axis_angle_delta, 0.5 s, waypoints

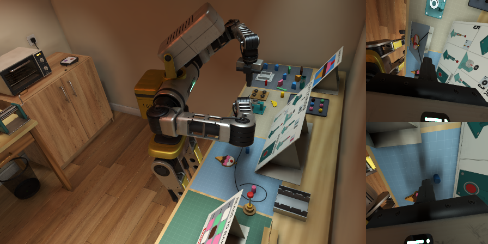R 324 25 70, 0 0 -100, 100 -7 0, 0. L 330 199 272, 0 0 -100, 98 -20 0, 0. Base. Camera 420 -918 982, -29 72 -64, 95 28 -12

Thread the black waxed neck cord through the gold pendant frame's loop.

right position: 1.0 3.5 -3.6; rotation: -0.03 0.02 -1.00 7.7
left position: 0.0 0.0 0.0; rotation: -0.53 0.18 0.83 0.2
base: 0.0 0.0 0.0
